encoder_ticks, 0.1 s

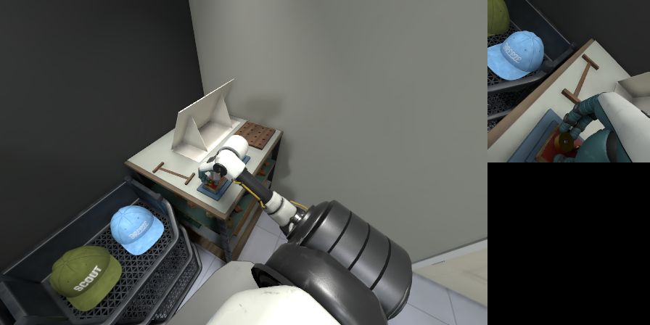R joints 7 28 126 37 -90 -4, 439 -280 66, 0 -1 -100, 91 41 -1, 25, tips 14 28 125, 25 68 125, 6 67 125, -10 40 58, -22 40 52. Torso joints 378. Base. Head -46 45. Camera 62 -72 603, 48 -50 -72, -72 -70 1
2130,2369,3482,2471,1021,2006,25,14,28,125,25,68,125,6,67,125,-10,40,58,-22,40,52,378,0,0,2048,1527,2556

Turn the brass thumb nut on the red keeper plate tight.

2184,2458,3403,2740,1017,1758,26,15,27,125,24,67,125,6,67,125,-10,41,63,-22,40,55,378,0,0,2048,1527,2556
